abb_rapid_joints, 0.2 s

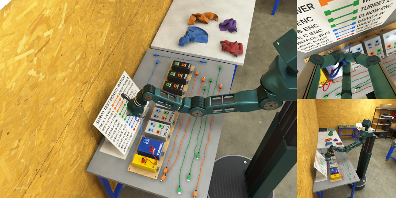R joints 5 64 53 7 -76 147, 735 -75 265, 9 -24 -97, -92 -40 2, 6, tips 0 -13 151, 5 3 148, -13 8 152. Torso joints 706. Base. Camera 558 840 1556, 7 -62 -78, -100 -5 -5
MoveAbsJ [4.7,63.9,53.0,7.2,-76.2,147.2], vmax, fine, tool0;
g_MoveTo 6.3;
Set_thumb [0.0,-13.0,151.3];
Set_index [5.2,3.0,147.8];
Set_middle [-13.2,7.6,151.6];
Set_torso [705.7];
Set_base [0.0,0.0,0.0];

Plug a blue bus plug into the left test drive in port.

MoveAbsJ [5.2,64.7,49.9,9.2,-73.0,147.2], vmax, fine, tool0;
g_MoveTo 6.7;
Set_thumb [0.0,7.0,139.3];
Set_index [-11.8,-7.0,133.8];
Set_middle [13.8,-7.4,132.6];
Set_base [-0.1,0.0,0.0];
